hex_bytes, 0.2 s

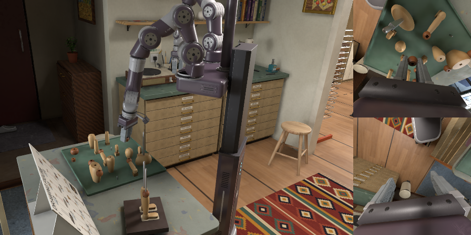R 25 440 1836, 0 100 0, -38 0 -92, 94. L -221 653 1279, -17 98 8, -48 -1 -88, 24. Base. Camera 799, 2 39 92, 100 -4 0

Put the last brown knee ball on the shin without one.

80080080080080080000096B9926F37D9807744C8F800800800
